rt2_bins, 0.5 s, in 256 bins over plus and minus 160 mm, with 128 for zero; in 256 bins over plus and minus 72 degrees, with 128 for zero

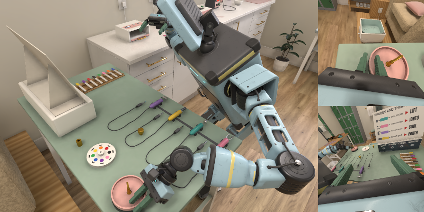R 303 -303 299, 73 62 -29, 64 -77 -5, 110. L 623 433 38, 79 12 -61, 13 -99 -2, 22. Base. Camera 667 742 685, -28 -72 -63, -93 37 0

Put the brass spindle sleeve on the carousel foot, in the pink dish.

0 128 128 128 128 128 128 0 107 117 186 128 128 127 143 128 128 128
